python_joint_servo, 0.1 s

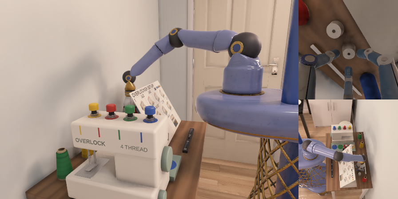R joints 35 73 39 76 -53 49 -96, 601 -115 58, 0 0 -100, -42 91 -1, 42, tips 0 -29 147, 25 14 147, -25 15 147. Torso joints 593. Base. Camera 161 794 414, 33 -92 -23, -94 -33 -4
arm.servo_j([0.607, 1.280, 0.681, 1.319, -0.923, 0.863, -1.672])
arm.gripper.move(0.042)
arm.move_thumb(0.000, -0.029, 0.147)
arm.move_index(0.025, 0.014, 0.147)
arm.move_middle(-0.025, 0.015, 0.147)
torso.move(0.593)
base.move(0.000, 0.000, 0.000)

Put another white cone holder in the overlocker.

arm.servo_j([0.604, 1.288, 0.674, 1.318, -0.927, 0.853, -1.668])
